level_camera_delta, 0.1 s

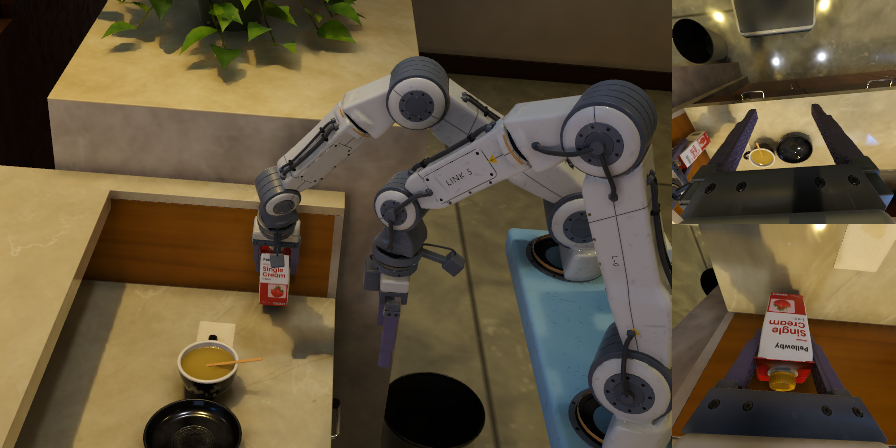R -31 1039 1361, 1 93 37, -100 0 2, 55. L 143 889 1008, 0 100 0, -2 0 -100, 80. Camera 1129, 5 56 82, 100 -8 0

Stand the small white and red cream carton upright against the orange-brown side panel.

R500517507500500500490 L500500500
